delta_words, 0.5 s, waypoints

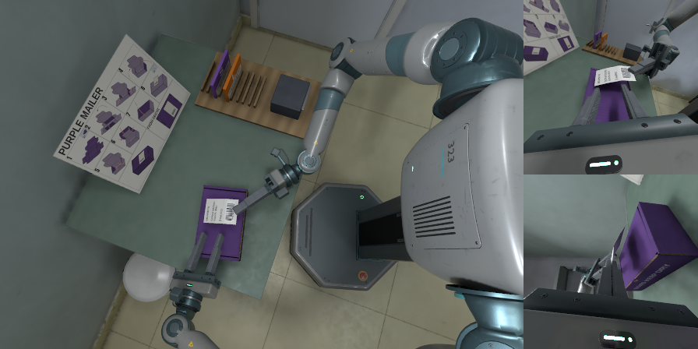R -78 921 123, -83 10 -55, 13 99 -1, 0. L -157 932 40, 22 37 90, 93 -36 -8, 49. Base. Camera 1055, -1 97 25, 100 1 0

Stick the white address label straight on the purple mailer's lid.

R down 3 near 12 tipaway 0 close 1 L left 6 up 2 away 2 tipright 1 close 1 B500500500
